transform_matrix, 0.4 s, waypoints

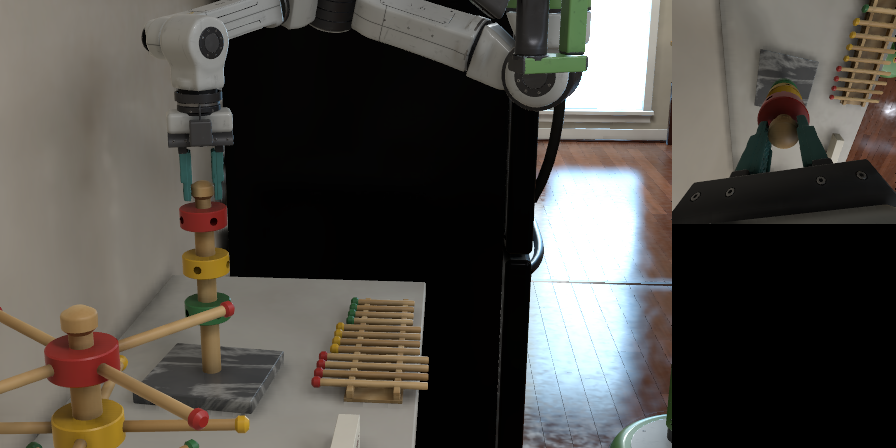R 889 24 317, 1 0 -100, -100 6 -1, 34. Base. Camera 1017 1441 671, -22 -93 -28, -97 23 -1
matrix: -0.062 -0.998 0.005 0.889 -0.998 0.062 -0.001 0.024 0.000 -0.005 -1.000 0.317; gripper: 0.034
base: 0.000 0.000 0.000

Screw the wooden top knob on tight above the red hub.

matrix: -0.493 -0.870 0.003 0.888 -0.870 0.493 -0.002 0.023 0.001 -0.003 -1.000 0.317; gripper: 0.001
